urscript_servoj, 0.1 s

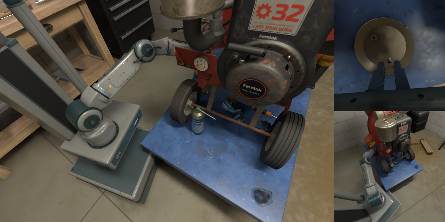R joints -68 71 -31 54 33 62 -112, 449 565 48, 1 1 -100, -47 -88 -1, 16. Torso joints 132. Base. Camera 580 -220 775, -31 54 -78, 94 32 -15
servoj([-1.1923, 1.2369, -0.5356, 0.9425, 0.5777, 1.0780, -1.9496])
rq_move(218)
set_torso([0.132])
set_base([0.000, 0.000, 0.0000])

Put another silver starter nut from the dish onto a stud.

servoj([-1.1820, 1.2693, -0.5140, 0.9295, 0.5714, 1.0472, -1.9857])
